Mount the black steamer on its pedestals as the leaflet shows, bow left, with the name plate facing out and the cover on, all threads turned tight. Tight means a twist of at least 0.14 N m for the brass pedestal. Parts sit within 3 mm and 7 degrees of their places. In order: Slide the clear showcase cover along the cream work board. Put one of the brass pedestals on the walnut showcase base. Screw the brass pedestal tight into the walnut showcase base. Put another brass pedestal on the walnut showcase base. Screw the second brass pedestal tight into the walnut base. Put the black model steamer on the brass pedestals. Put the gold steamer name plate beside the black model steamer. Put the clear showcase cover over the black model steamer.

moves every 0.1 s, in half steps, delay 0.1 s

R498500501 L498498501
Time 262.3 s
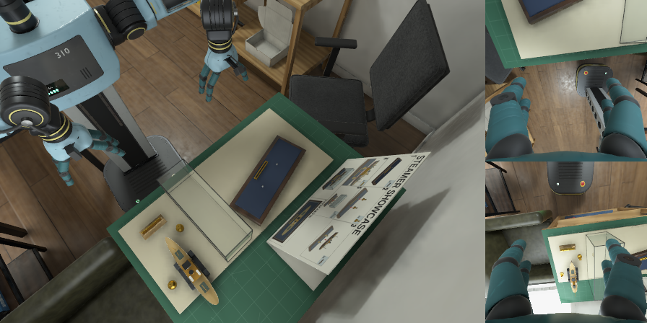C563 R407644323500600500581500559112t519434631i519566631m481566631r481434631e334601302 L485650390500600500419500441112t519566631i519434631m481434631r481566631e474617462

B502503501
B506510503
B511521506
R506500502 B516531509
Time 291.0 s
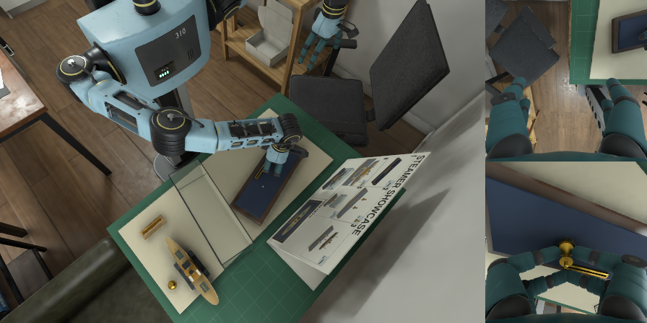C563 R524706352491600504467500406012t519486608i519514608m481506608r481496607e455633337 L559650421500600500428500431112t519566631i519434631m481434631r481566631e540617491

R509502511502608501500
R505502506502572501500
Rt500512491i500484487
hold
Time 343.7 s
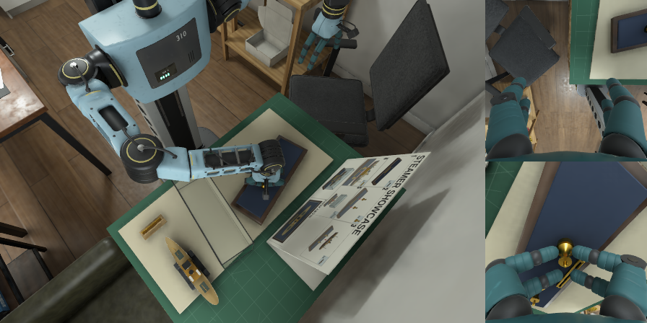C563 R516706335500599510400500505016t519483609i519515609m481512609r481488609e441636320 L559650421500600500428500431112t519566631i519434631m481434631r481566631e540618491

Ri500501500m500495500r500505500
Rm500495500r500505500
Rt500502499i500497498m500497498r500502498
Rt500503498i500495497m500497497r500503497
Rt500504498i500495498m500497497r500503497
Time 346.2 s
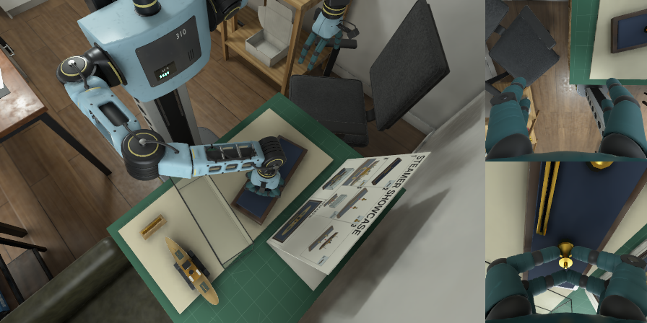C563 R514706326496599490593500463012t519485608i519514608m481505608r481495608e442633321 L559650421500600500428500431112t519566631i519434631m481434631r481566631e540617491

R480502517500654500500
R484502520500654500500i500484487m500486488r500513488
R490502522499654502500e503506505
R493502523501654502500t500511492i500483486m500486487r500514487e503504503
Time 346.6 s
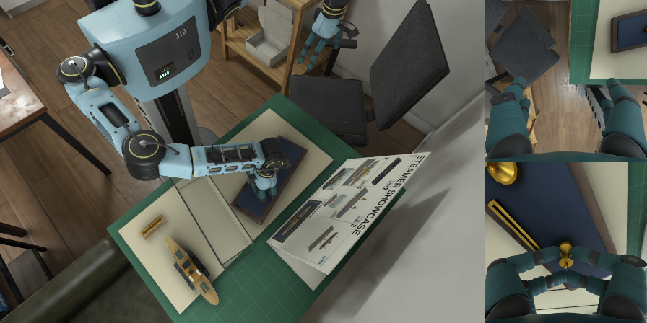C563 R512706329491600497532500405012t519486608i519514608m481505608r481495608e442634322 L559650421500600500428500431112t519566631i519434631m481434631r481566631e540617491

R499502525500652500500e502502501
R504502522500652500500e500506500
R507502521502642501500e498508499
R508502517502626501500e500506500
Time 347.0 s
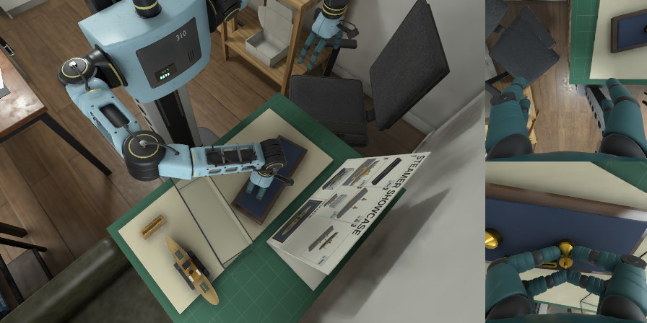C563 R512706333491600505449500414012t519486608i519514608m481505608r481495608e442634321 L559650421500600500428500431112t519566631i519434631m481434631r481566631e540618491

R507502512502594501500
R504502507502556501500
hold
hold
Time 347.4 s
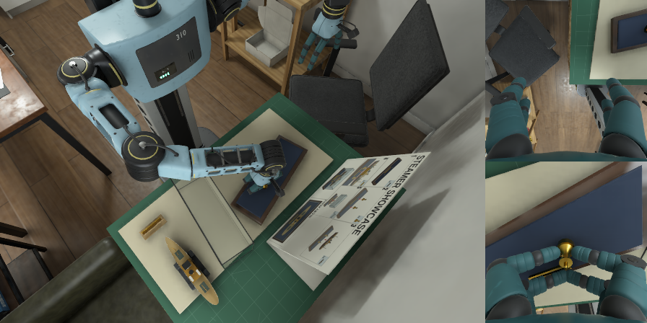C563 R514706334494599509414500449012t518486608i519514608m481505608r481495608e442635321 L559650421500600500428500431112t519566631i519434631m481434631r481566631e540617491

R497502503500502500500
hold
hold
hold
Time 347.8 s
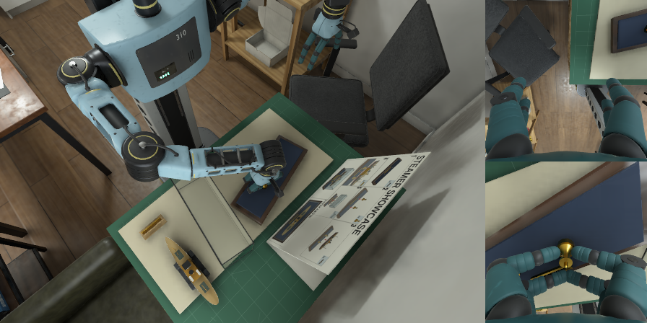C563 R514706334495599509412500452012t518486608i519514608m481505608r481495608e442635321 L559650421500600500428500431112t519566631i519434631m481434631r481566631e540617491

Rt500509494i500486489m500488490r500512490
R496502501502496501500t500503498i500495497m500496497r500504497
R496502501502492501500t500499500i500501500m500501500r500499500
R496500501500486500500t500497500i500504500m500503500r500497500
R492500498500462500500t500494500i500506500m500505499r500495499
R489498495500432500500t500489501i500511501m500514500r500485500
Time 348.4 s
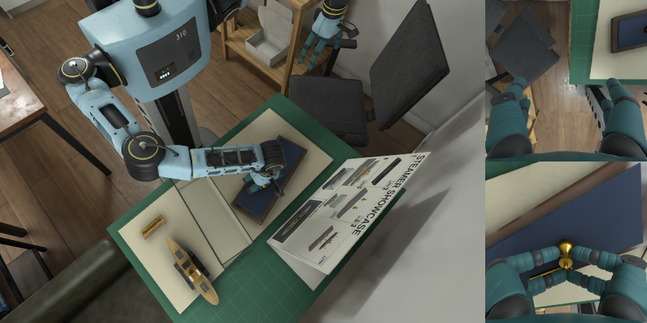C563 R514706334494599509414500449013t518485608i519514608m481507608r481493608e442635321 L559650421500600500428500431112t519566631i519434631m481434631r481566631e540617491

R486496490500400500500t500494501i500508501
R485496485500376500500t500498501i500503501m500511501r500489501e505494504
R488496482500362500500e505494504
R492496479500354500500e505490504
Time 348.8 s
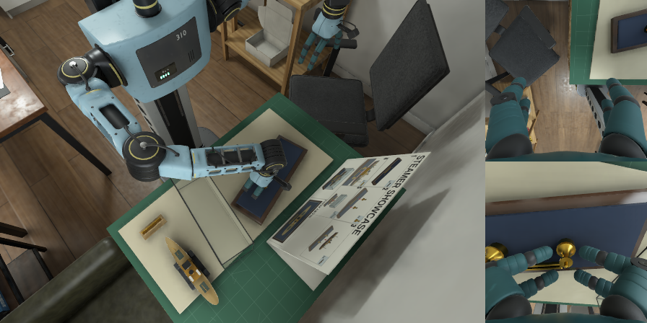C563 R512706333491599505447500415031t518477609i519523609m481519609r481480608e442635321 L559650421500600500428500431112t519566631i519434631m481434631r481566631e540617491

R496498478502352501500
R500498477500350500500
R506500481500350500500
R509498482500348500500e502496501
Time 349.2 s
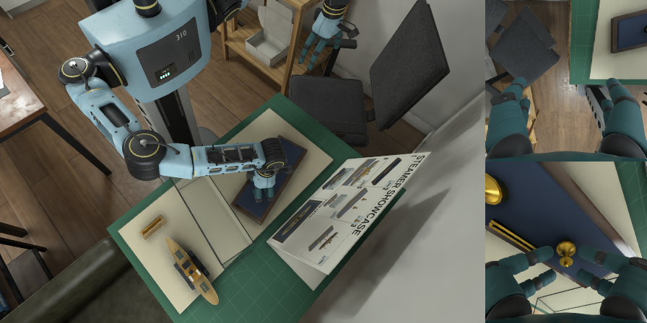C563 R512706329490599497527500404028t518478609i519522609m481522609r481479609e443634322 L559650421500600500428500431112t519566631i519434631m481434631r481566631e540617491

R513498485500350500500e502492501
R516498488500350500500
R519498493500350500500
R520500497498348499500
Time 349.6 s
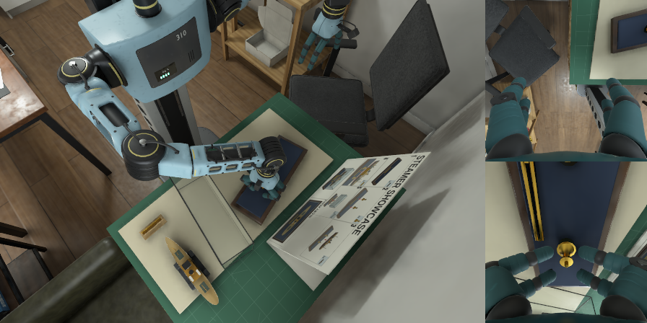C563 R514706326495599491590500456028t518478609i519522609m481522609r481479609e442633321 L559650421500600500428500431112t519566631i519434631m481434631r481566631e540617491

R520500502498348499500e497502497
R519500506498350499500e497502497
R516498511500350500500e497500497
R515498515500350500500e497504497
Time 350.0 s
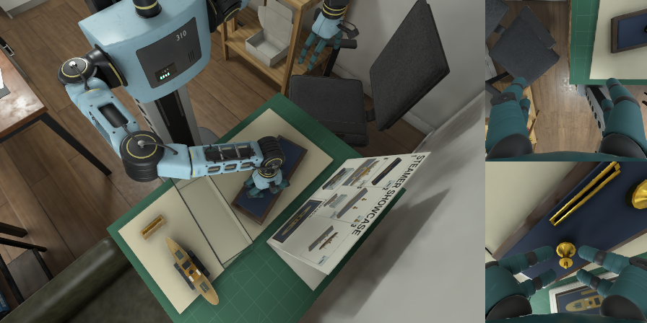C563 R518706326504599490592500539028t518478609i519522609m481522609r481479609e442633321 L559650421500600500428500431112t519566631i519434631m481434631r481566631e540618491

R509498519500348500500e497508497
R507500521500348500500e500510500
R502498521500350500500e498510499
R498500522500350500500e499508502
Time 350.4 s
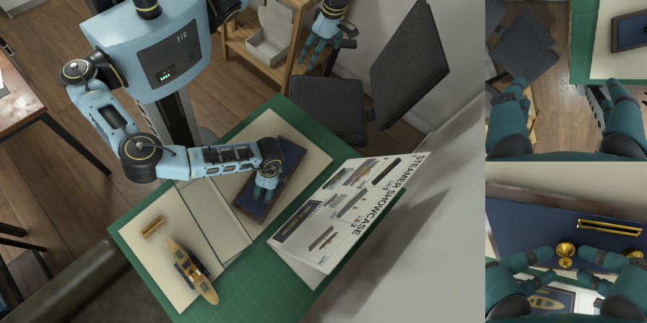C563 R520706329510599497531500595028t518478609i519522609m481522609r481479609e441634320 L559650421500600500428500431112t519566631i519434631m481434631r481566631e540618491

R491498523501350498500e500508500
R488498519501348498500e499508502
R482500518500348500500e503508503
R481500515500352500500e505512506
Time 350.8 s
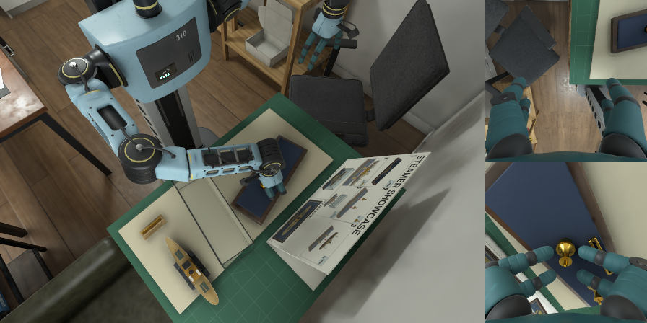C563 R520706333509599505449500586028t518478609i519522609m481522609r481479609e440635320 L559650421500600500428500431112t519566631i519434631m481434631r481566631e540618491

R480500511500362500500e507508506
R481502507500380500500e507506506
R484502504500416500500
hold
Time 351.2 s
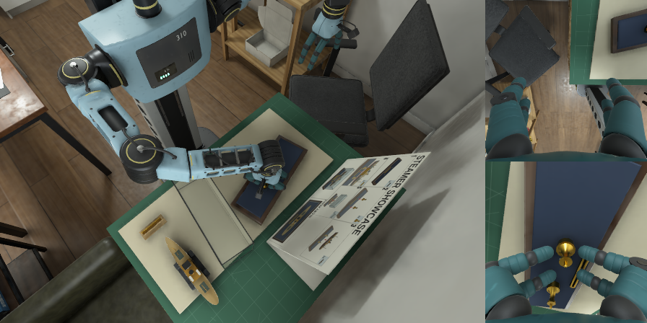C563 R517706335502599510403500524028t518478609i519522609m481522609r481479609e441636320 L559650421500600500428500431112t519566631i519434631m481434631r481566631e540618491

hold
hold
hold
hold
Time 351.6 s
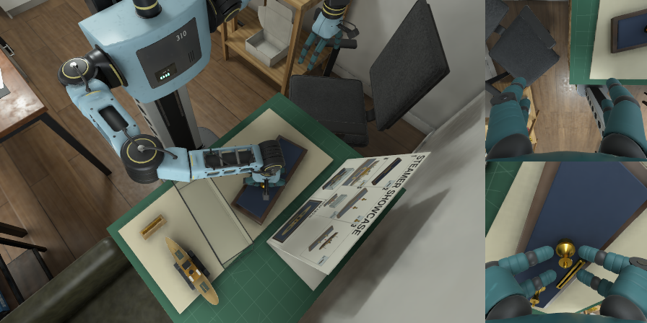C563 R516706335500599510400500505028t518478609i519522609m481522609r481479609e441637321 L559650421500600500428500431112t519566631i519434631m481434631r481566631e540618491

Rt500505500i500495500m500495500r500505500
hold
Rt500505500i500495500
Rt500505500i500495500m500495500r500505500
Rt500505500i500495500m500495500r500505500
Rt500500499i500495500m500495500
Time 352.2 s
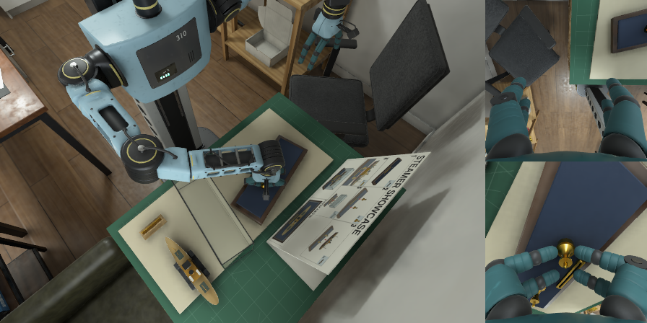C563 R516706335500599510400500505018t519483609i519517609m481517609r481484609e441637321 L559650421500600500428500431112t519566631i519434631m481434631r481566631e540618491

Rt500499499i500500499m500495500r500505500
Ri500501499m500495500r500505500
Rm500495500
Rm500495500r500505500
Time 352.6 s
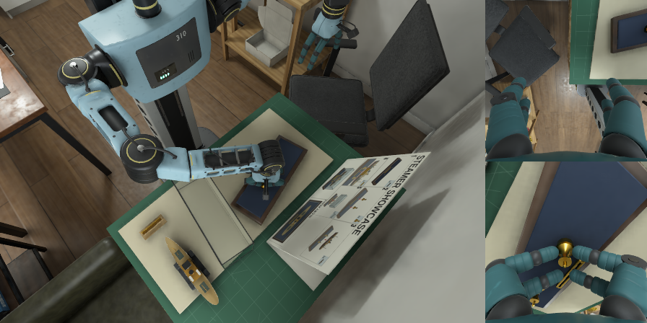C563 R516706335500599510400500505016t518484608i519515609m481511609r481489609e441637321 L559650421500600500428500431112t519566631i519434631m481434631r481566631e540618491

Rm500495500r500505500
Rm500496500
Rt500502499i500496498m500497498r500502498
Rm500498497r500502497
R500500500501516498500t500503499i500495498m500497497r500503497
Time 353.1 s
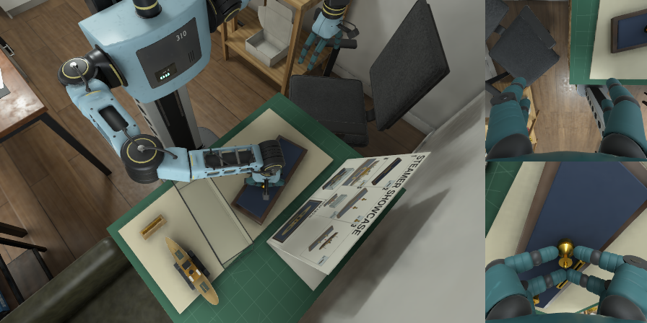C563 R516706335500599510400500505016t518483608i519516608m481506610r481493609e441637321 L559650421500600500428500431112t519566631i519434631m481434631r481566631e540618491

R504500499501544498500m500497497
R509500496500580500500t500503499i500496498m500496497r500504497
R514500494500614500500i500495498e502496501
R515500490500636500500t500504498i500494497m500495497r500505497e500494500
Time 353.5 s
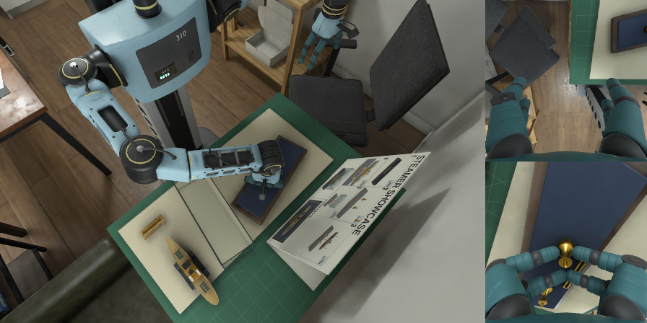C563 R517706335503599510403500525014t518485608i519515608m481506608r481494608e441637320 L559650421500600500428500431112t519566631i519434631m481434631r481566631e540618491

R515500485501646498500i500493497r500505497e500490500
R511500482501652498500t500505497i500493496m500494496r500506496e500492500
R506500479501652498500e500494500
R502500478501654498500t500506497i500491495m500493495r500507495e502494501
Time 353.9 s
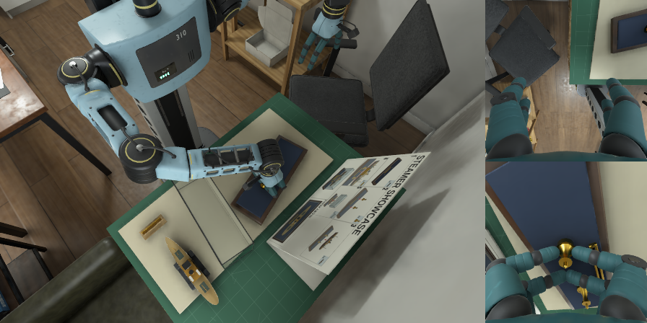C563 R520706333509599505449500586014t519485608i519514608m481506608r481494608e441635320 L559650421500600500428500431112t519566631i519434631m481434631r481566631e540617491

R496500476501654498500e502496501
R492500477501654498500t500507496i500490494m500492494r500508494e505492504
R487502480500654500500e507494506
R482502482500654500500t500507495i500489493m500491493r500509493e509496507
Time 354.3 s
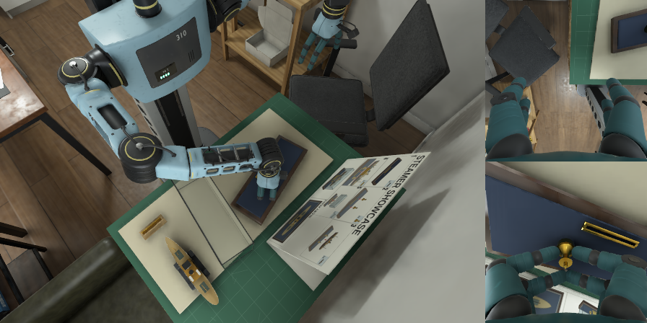C563 R520706329510599496533500595013t519485608i519515608m481505608r481494608e441634320 L559650421500600500428500431112t519566631i519434631m481434631r481566631e540618491

R479502486500652500500e507500506
R476502489500652500500t500508495i500487492m500490492r500510492e509498507
R474500495498652499500
R473500499498654499500t500509494i500486491m500489491r500511491
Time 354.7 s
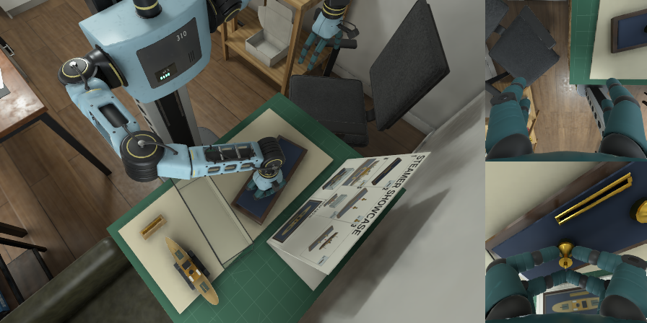C563 R518706326504599491593500537013t519485608i519515608m481505608r481495608e442633321 L559650421500600500428500431112t519566631i519434631m481434631r481566631e540618491

R474502505500654500500
R474502509500654500500t500510493i500485489m500488490r500512490e507504506
R477502514500654500500e507504506
R480502517500654500500i500484488m500487488r500513489e507500506
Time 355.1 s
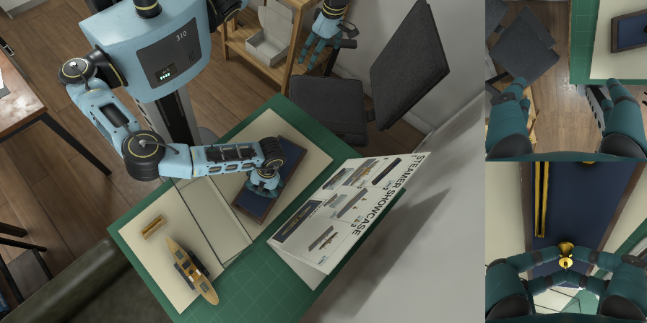C563 R514706326495599491588500453013t519485608i519514608m481505608r481495608e442634321 L559650421500600500428500431112t519566631i519434631m481434631r481566631e540618491

R486502521500654500500
R490502522500652500500t500511492i500483487m500486488r500514488
R495502524500652500500
R499502525502654501500t500512491i500482486m500485486r500514487e500508500
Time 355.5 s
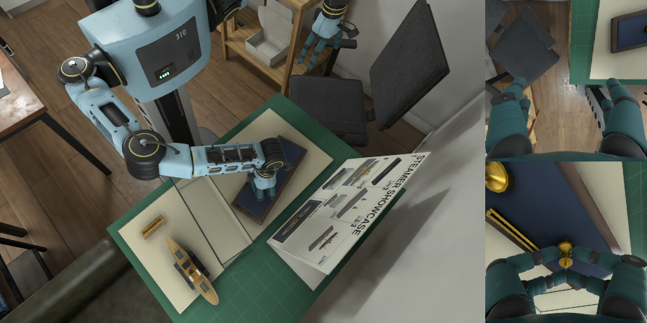C563 R512706329490600498521500402013t519485608i519514608m481505608r481495607e443634322 L559650421500600500428500431112t519566631i519434631m481434631r481566631e540617491

R504502524502654501500e500506500
R507502521502644501500e498506499
R510502515502626501500e500504500
R507502510502594501500
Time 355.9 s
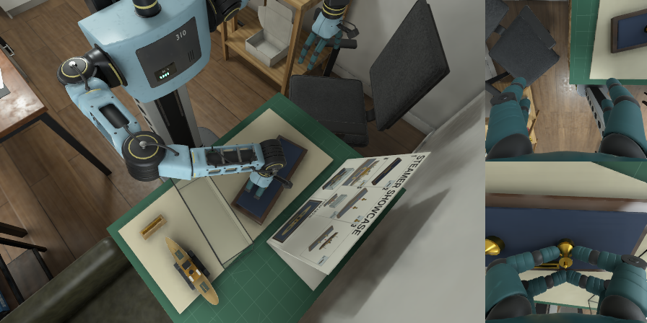C563 R512706333492599506440500420013t519485608i519514608m481505608r481495607e442635321 L559650421500600500428500431112t519566631i519434631m481434631r481566631e540617491

R504502507502556501500
hold
hold
hold
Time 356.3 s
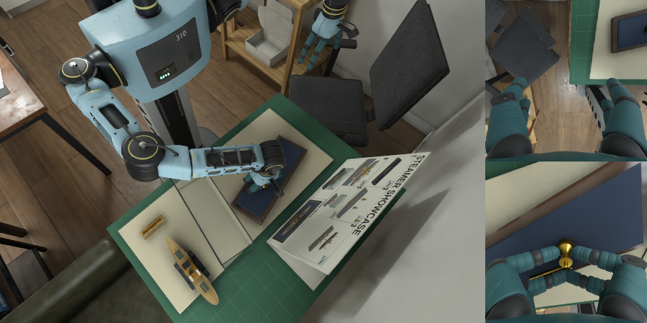C563 R514706334495599509413500451013t519485608i519514608m481505608r481495607e442635321 L559650421500600500428500431112t519566631i519434631m481434631r481566631e540618491

hold
R498502501500498500500t500509494i500486490m500489491r500511491
R496502501500496500500t500503498i500495497m500496497r500504497
R496502501500492500500t500499500i500501500m500501500r500499500
R496500501502486501500t500497500i500503500m500503500r500497500
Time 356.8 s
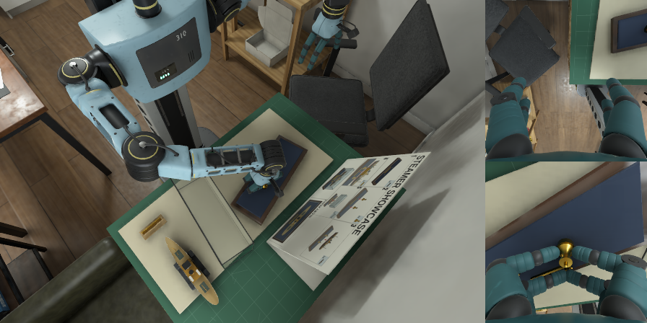C563 R514706334495599509413499451013t519485608i519514608m481505608r481495608e442635321 L559650421500600500428500431112t519566631i519434631m481434631r481566631e540618491

R492500498502462501500t500494500i500506500m500505499r500495499
R489498495502432501500t500490501i500511501m500514500r500486500
R486496490501400498500t500494501i500510501m500514501r500486501
R485496485501376498500t500499501i500503501e503492503
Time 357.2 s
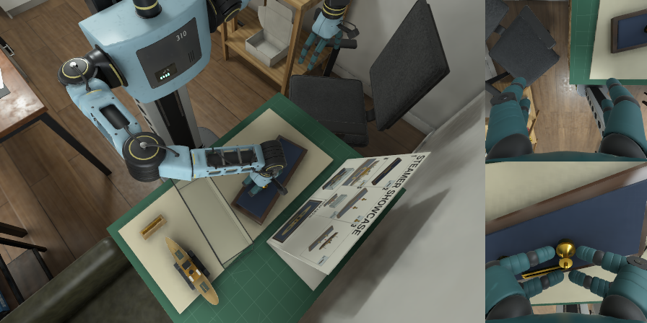C563 R513706334492599508427500432028t518477609i519521608m481514608r481486608e442635321 L559650421500600500428500431112t519566631i519434631m481434631r481566631e540618491

R488496482500362500500
R492498479500354500500
R496498478500352500500
R502498478500350500500i500499500
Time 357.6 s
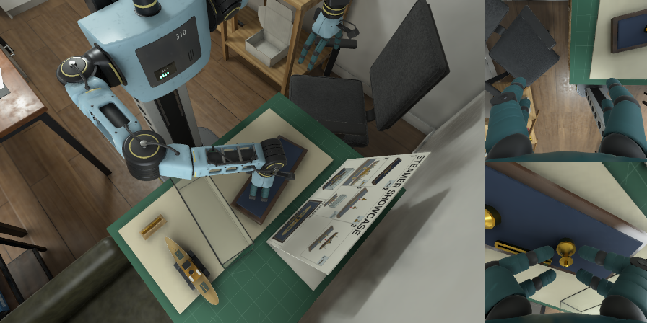C563 R511706331489599501495500400028t518478609i519523609m481522609r481478609e443634322 L559650421500600500428500431112t519566631i519434631m481434631r481566631e540617491

R506498479500350500500e504494501
R509498482500348500500e504492501
R513498485500348500500e502490501
R516498488498350499500
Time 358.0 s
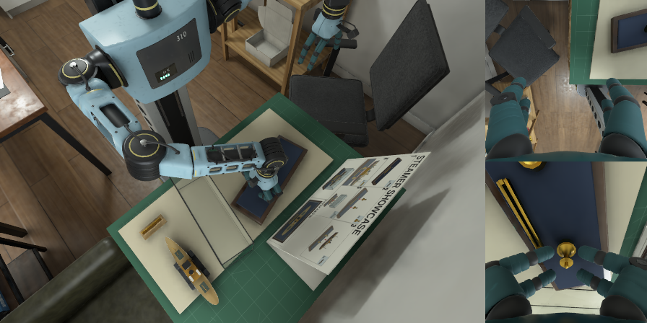C563 R513706327493599493572500431028t518478609i519522609m481522609r481478609e443634322 L559650421500600500428500431112t519566631i519434631m481434631r481566631e540618491

R519500493498350499500
R520500497498350499500
R520498502500348500500e497502497
R519498507500350500500e497500497
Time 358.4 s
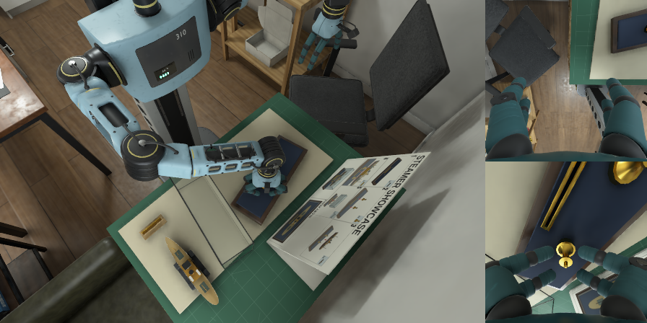C563 R517706326501599489600500508028t518478609i519522609m481522609r481478609e442633321 L559650421500600500428500431112t519566631i519434631m481434631r481566631e540617491

R516498511500350500500e497500497
R515498515500350500500e496504499
R510500517500348500500e497508497
R507500521500348500500e496510499
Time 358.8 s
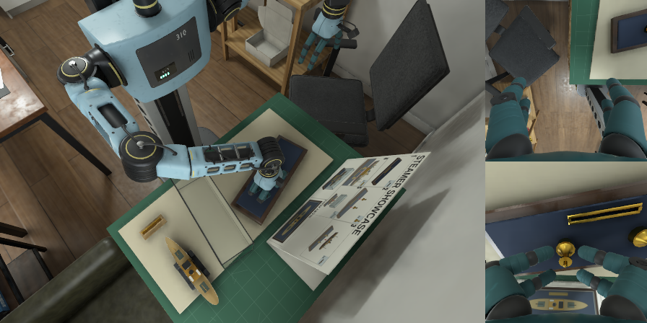C563 R520706328508599494559500580028t518478609i519522609m481522609r481478609e441633320 L559650421500600500428500431112t519566631i519434631m481434631r481566631e540617491

R502500521501350498500e497510497
R498496522501350498500e498508499
R491498523501350498500e500510500
R488498521500348500500e503510503
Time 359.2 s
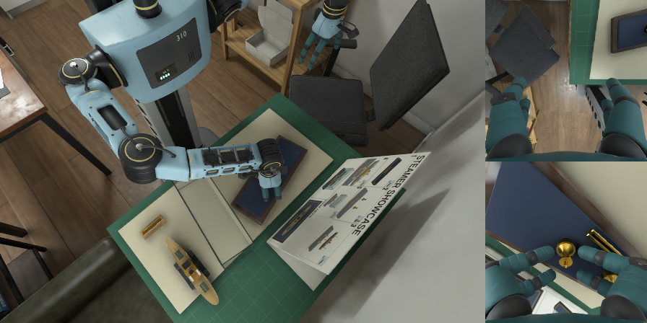C563 R521706331510599503479500598028t518478609i519522609m481522609r481478609e441635320 L559650421500600500428500431112t519566631i519434631m481434631r481566631e540618491

R482502518500348500500e501510504
R481500515500352500500e505508506
R480500511500362500500e507506506
R481502507500380500500e509508507
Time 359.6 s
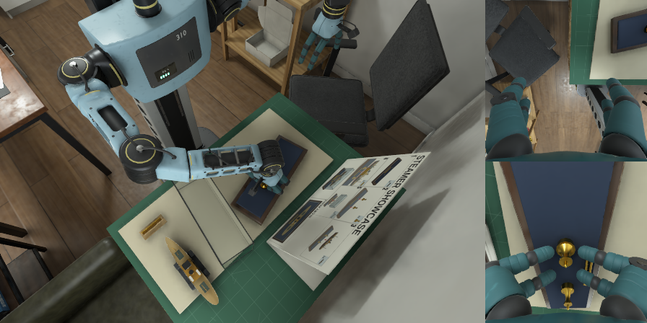C563 R518706334505599509413500549028t518478609i519522609m481522609r481478609e441636320 L559650421500600500428500431112t519566631i519434631m481434631r481566631e540617491

R486502504500416500500e505506506
R491500502
hold
hold
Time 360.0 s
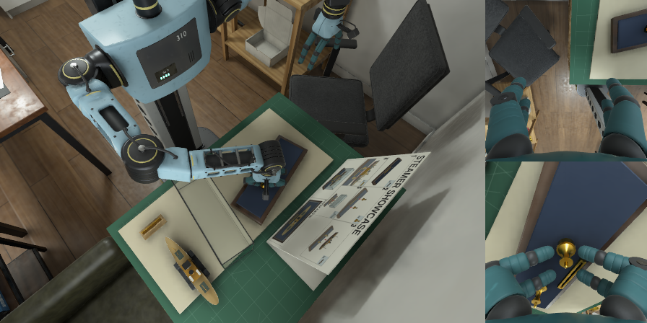C563 R516706335500599510400500506028t518478609i519522609m481522609r481478609e441637321 L559650421500600500428500431112t519566631i519434631m481434631r481566631e540618491

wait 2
Rt500505500i500495500m500495500r500505500
hold
Rt500505500i500495500m500495500r500505500
Rt500505500i500495500m500495500r500505500
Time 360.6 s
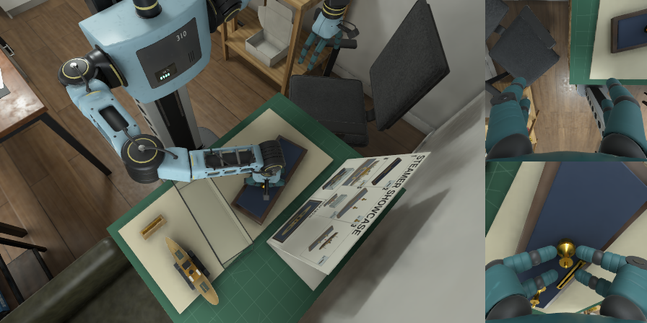C563 R516707335500599510400499505020t519482609i519518609m481518609r481482609e441637321 L559650421500600500428500431112t519566631i519434631m481434631r481566631e540618491

Rt500500499i500495500m500495500r500505500
Ri500500499m500495500r500505500
Rt500499499i500501499m500495500r500505500
Rm500495500r500505500
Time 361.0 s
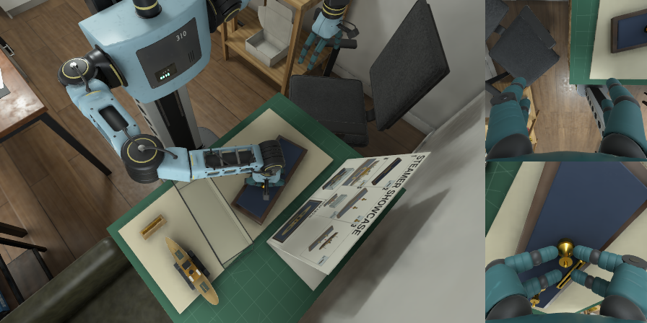C563 R516706335500599510400500505017t518483609i519516609m481513609r481487609e441637321 L559650421500600500428500431112t519566631i519434631m481434631r481566631e540618491

Ri500501500m500495500r500505500
Rm500495500r500505500
Rm500495500r500505500
Rt500502499i500497499m500497498r500503498
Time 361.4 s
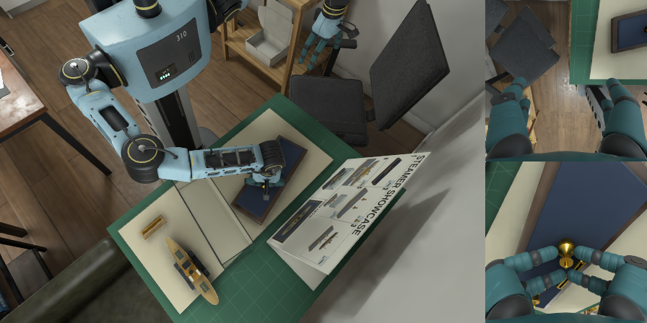C563 R516706335500599510400499505018t519483609i519517609m481508609r481492609e441637321 L559650421500600500428500431112t519566631i519434631m481434631r481566631e540618491

Rt500503499i500495498m500497497r500503497
hold
R500500500501516498500t500503499
R504500499501544498500i500496498m500496498r500503498
R509500496500580500500t500503499i500495498r500504498
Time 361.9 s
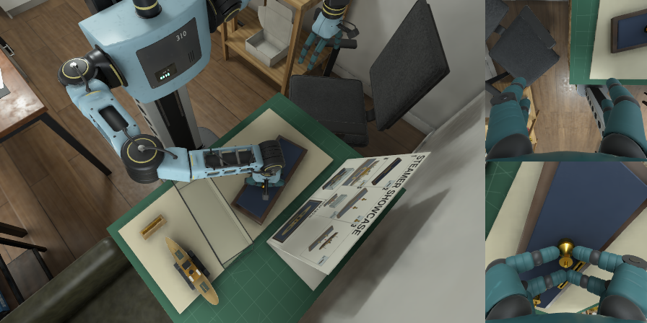C563 R517706335501599510400500509014t518485608i519515608m481506608r481494608e441637321 L559650421500600500428500431112t519566631i519434631m481434631r481566631e540618491

R512500493500612500500i500494497m500495497r500505497e498498499
R513500489500636500500t500504498m500495496e499496498
R513500485501648498500i500493496m500494496r500506496e497494497
R509502482501652498500e501492498
